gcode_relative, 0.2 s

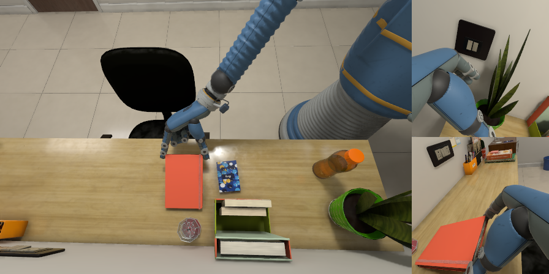R 989 -393 90, 45 44 -78, 70 -71 1, 100, tips 26 -9 198, 26 160 199, 11 72 101, -19 69 90. L 533 134 350, 71 -21 -67, -36 -93 -8, 154, tips 26 17 196, 37 -167 199, 7 -168 200, -22 -169 194. Camera 1067 -156 807, -24 -30 -92, -72 69 -3

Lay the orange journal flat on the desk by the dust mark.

T1 G91 G1 X-2.9 Y-3.1 Z-15.1 A0.2 B-0.1 C0.1 S84.7
